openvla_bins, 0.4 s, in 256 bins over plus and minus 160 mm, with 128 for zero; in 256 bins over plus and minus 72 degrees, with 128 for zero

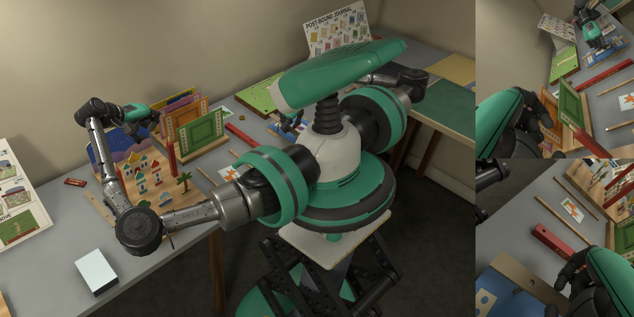R 201 -108 1490, -3 71 70, -77 44 -47, 9, tips 18 30 107, 18 63 108, 6 45 63, -10 42 56, -22 42 51. L -261 -74 1150, 16 56 82, -56 73 -39, 17, tips 17 -24 107, 17 -69 108, 6 -43 74, -10 -41 66, -21 -39 60. Base. Camera 992, 0 -73 -68

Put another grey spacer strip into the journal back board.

128 131 130 127 129 125 0 128 128 128 128 128 128 128 128 128 128 128 128 128 128 128 128 128 128 128 128 128 46 128 128 128 128 128 128 128 128 128 128 128 128 128 128 128 128 128 128
